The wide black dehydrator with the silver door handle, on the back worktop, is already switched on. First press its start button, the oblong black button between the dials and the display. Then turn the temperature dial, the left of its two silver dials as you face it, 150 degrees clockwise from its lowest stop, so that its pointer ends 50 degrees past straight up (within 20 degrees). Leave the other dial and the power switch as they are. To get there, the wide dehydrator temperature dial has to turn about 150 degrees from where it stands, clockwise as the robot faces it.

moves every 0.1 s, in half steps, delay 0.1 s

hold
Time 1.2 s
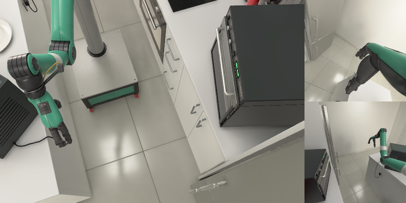C570 R416747320500600500532500405119t521486652i530629654m506630655

hold
Ri501500500m501500500
Ri503500500m502500500
Rm503500500
Ri503501500
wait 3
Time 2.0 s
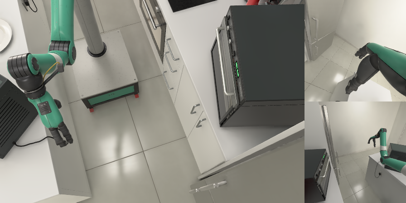C570 R416747320500600500532500405119t521486652i534630654m509630655

R503500500500498500500i500497501
R516504499497492500500t500506501i500491501m500494500
R533510500496484499500t500511501i500486501m500488500
R552518501494474498500t500512501i500488500m500488500
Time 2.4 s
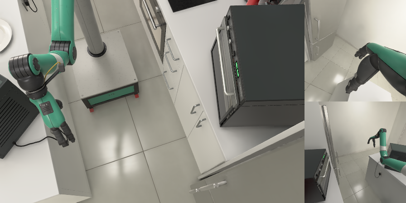C570 R421748320500600498541498409105t522494653i534618655m509622655

R564522501493468500500t500513500i500490500m500488500
R569520502491466498500t500512500i500489500m500488500
R569520504491466496500t500512500i500489500m500488500
R570520507489466494500t500513500i500489500m500488500
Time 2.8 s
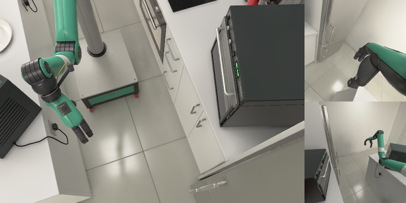C570 R435752320502600492560492421080t522507653i534606655m509609655

R573518510489466494500t500512500i500489500m500488500
R573518512489468494500t500510500i500488500m500488500
R572518514488468493500t500509500i500488500m500488500
R574516515486468492500t500509500i500487500m500488500
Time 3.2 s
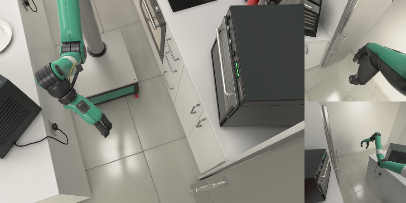C570 R454757323510598483580482443049t521522653i534590655m509592655

R574516518487468490500t500509500i500487500m500488500
R574514521487468490500t500509500i500487500m500488500
R575514524487468490500t500510500i500487500m500488500
R574512528487470488500t500510500i500493500m500489500
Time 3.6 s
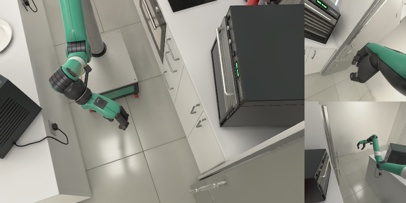C570 R469760327520596478589473463026t521531653i534576655m509579655

R573510530487470488500t500511500i500495500m500494500
R573510530485470486500t500505500i500498499m500499499
R575508534486470485500t500507498i499495498m500495498
R574508538486472482500t500502500i500499500m500498500
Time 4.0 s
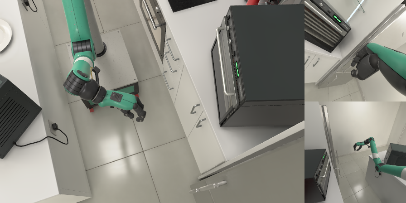C570 R486761334535590474591461488011t522541653i534571654m509573654

R573504540486472482500t500503499i500499500m500499500
R572504541486474482500t501512496i499495498m500497498
R570502543486474479500t500501500i500501500m500501500
R568500546484474478500t500501500i499500500m500499500
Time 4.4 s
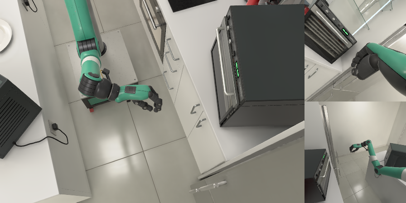C570 R505762344555579473584447514001t522548651i533568654m509570653

R567498548485476476500t500506499i499498499m500496499
R567496550486478475500t502516494i499491497m499491496
R565496554486480475500t501514495i499493497m500493497
R564492555488480473500t499492503i501505502m501505503
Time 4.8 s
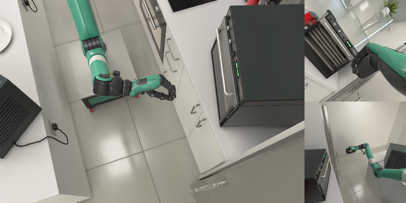C570 R521760356573564475569435534000t522554650i533566653m509565651

R561492556489482472500
R558490556488484469500
R558488559488484469500
R555488556491488468500
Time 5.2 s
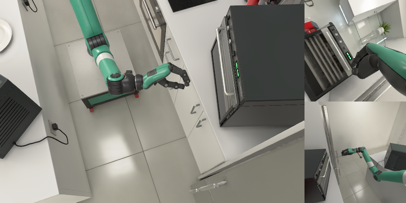C570 R535756369588544480548426547006t521545653i533571655m510571655

R552488557494490465500
R550488557495492464500
R549488554496496465500
R550492550500500467500
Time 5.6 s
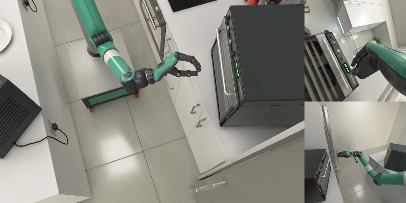C570 R547753382597518483525418551006t521545653i533571655m510571655

R551496546501502468500
R548498533502502477500
R540500520504502485500
R523502510
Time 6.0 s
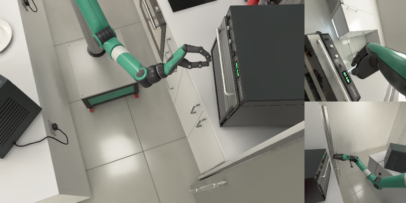C570 R556752388598504482512414549006t521545653i533571655m510571655

hold
hold
hold
hold
R522504507
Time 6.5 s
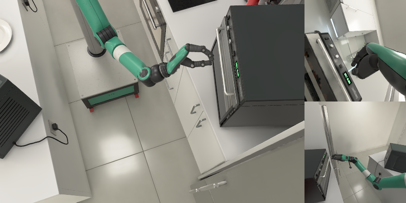C570 R556752388598504482512414549006t521545653i533571655m510571655

R546510515
R562512517500502500500
R566510515
R560506513
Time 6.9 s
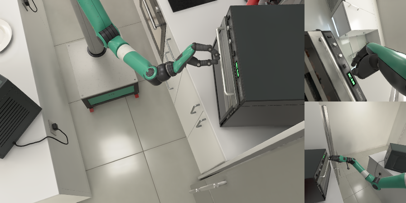C570 R569754392598504481512414549006t521545653i533571655m510571655

R548502506
R534500501
R524500501
R517498500
